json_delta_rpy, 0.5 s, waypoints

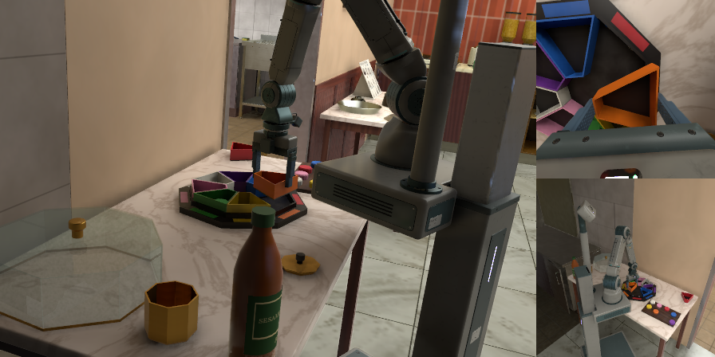R 331 185 100, -1 -1 -100, -98 -18 1, 94. Base. Camera -608 1177 541, 66 -69 -31, -70 -71 8

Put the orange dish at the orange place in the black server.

{"arm": {"position": {"x": 4.8, "y": 2.4, "z": -9.4}, "rotation": {"roll": 0.8, "pitch": -0.3, "yaw": 0.0}, "grip": 0.84}, "base": {"forward": -0.2, "left": 0.0, "turn_left": 0.0}}
